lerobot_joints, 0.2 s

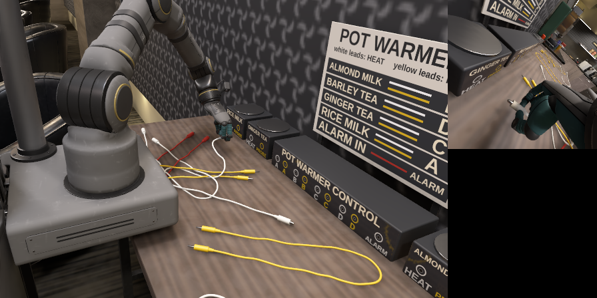R joints -51 49 -10 86 -24 70 148, 427 213 861, 10 0 -99, -1 -100 0, 1, tips 14 28 90, 16 46 92, 6 38 53. Torso joints 571. Base. Camera -15 -623 1301, 42 79 -45, 89 -45 5
{"j1.pos": -50.7, "j2.pos": 48.8, "j3.pos": -10.0, "j4.pos": 86.4, "j5.pos": -23.7, "j6.pos": 70.0, "j7.pos": 148.0, "grip.pos": 1, "thumb_x.pos": 14.5, "thumb_y.pos": 28.3, "thumb_z.pos": 89.9, "index_x.pos": 16.1, "index_y.pos": 46.4, "index_z.pos": 91.7, "middle_x.pos": 5.6, "middle_y.pos": 37.7, "middle_z.pos": 53.2, "t1.pos": 571.4, "forward.pos": 0.0, "left.pos": 0.0, "turn_left.pos": 0.0}

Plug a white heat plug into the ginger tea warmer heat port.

{"j1.pos": -49.9, "j2.pos": 50.2, "j3.pos": -10.1, "j4.pos": 84.5, "j5.pos": -23.7, "j6.pos": 70.1, "j7.pos": 147.2, "grip.pos": 0, "thumb_x.pos": 16.8, "thumb_y.pos": 43.8, "thumb_z.pos": 81.2, "index_x.pos": 18.6, "index_y.pos": 31.2, "index_z.pos": 81.4, "middle_x.pos": 5.6, "middle_y.pos": 37.7, "middle_z.pos": 53.1, "t1.pos": 571.4, "forward.pos": 0.1, "left.pos": 0.1, "turn_left.pos": 0.0}
